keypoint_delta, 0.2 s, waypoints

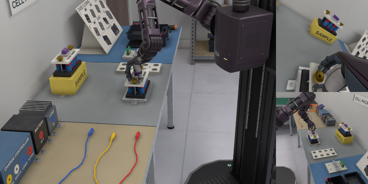R -51 683 1429, 0 100 0, -74 0 68, 35, tips 12 16 104, 21 64 106, 5 63 105, -9 34 49, -18 34 45. Base. Camera 1562, -3 46 89, 100 5 0

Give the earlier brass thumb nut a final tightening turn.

R500501501507499520493499479t501500500i500498500m501500500r500499502l501499503 B500500500
